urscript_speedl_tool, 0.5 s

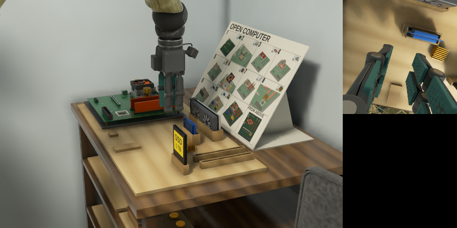R -6 427 1249, 0 100 1, 32 1 -95, 32. Camera 544, 0 35 94, 100 1 0

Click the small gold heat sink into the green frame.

speedl(in_tool([-0.006, 0.153, 0.072, 0.00, 0.01, 0.04]), a=5)
rq_move(181)
